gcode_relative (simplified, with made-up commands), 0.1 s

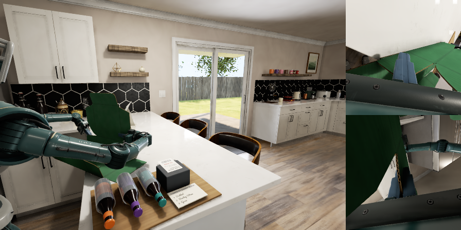R 570 -109 140, 1 100 0, -100 1 -2, 3. L 594 240 65, 6 -74 -67, -7 -67 74, 0. Base. Camera -129 -878 466, 86 47 -20, 48 -88 -1

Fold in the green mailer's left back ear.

T1 G91 G1 X0.0 Y0.0 Z0.0 A0.0 B0.0 C0.0 S0.4
T2 G91 G1 X-17.8 Y-5.9 Z0.2 A1.4 B-2.1 C0.0 S0.0
